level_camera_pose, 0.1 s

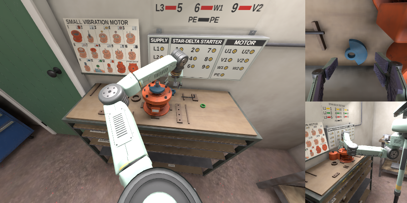R 141 421 599, 4 94 34, -99 0 12, 80. Base. Head 9 43. Camera 495, 0 68 73, 100 0 0
R535605400504594534401500512080 B500500500 E500500

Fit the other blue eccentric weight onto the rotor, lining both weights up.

R535607400504594534401500512080
